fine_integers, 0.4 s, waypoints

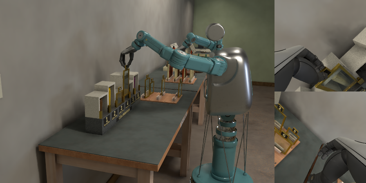R 445 -336 264, 0 0 -100, 100 -1 0, 56, tips 14 11 124, 21 82 126, 4 82 126. L 640 350 314, 7 0 -100, -100 3 -7, 2, tips 16 -38 124, 21 -56 125, 5 -55 125. Base. Camera -24 2070 612, 31 -92 -25, -94 -33 1
44490,-33568,26397,-22367,-22045,53,5580,1435,1106,12426,2114,8178,12560,435,8195,12562,64037,35035,31408,-21501,22147,-805,214,1552,-3834,12401,2081,-5568,12502,456,-5529,12516,0,0,0

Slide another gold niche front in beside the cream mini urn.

44487,-33587,26388,-22367,-22043,51,5613,1456,1115,12429,2110,8195,12561,430,8259,12557,64419,35015,28562,-21801,22457,-180,0,1660,-5563,11707,2013,-4436,12054,480,-4751,12134,0,2,-1
